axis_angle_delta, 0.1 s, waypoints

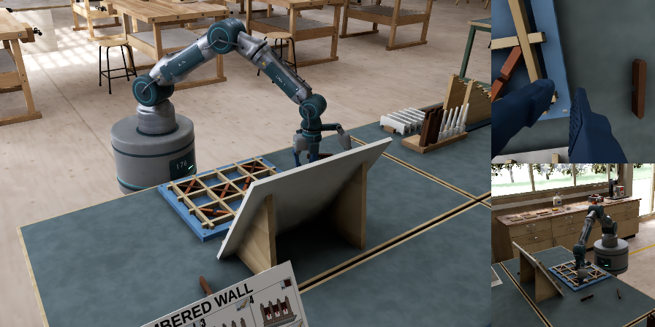R 688 90 66, 2 1 -100, 75 67 2, 24. Base. Camera 1267 -1145 825, -50 72 -47, 82 57 0

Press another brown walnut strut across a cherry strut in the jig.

position: 7.4 9.5 -1.0; rotation: 0.00 0.02 1.00 24.2
base: 0.0 -0.1 0.0
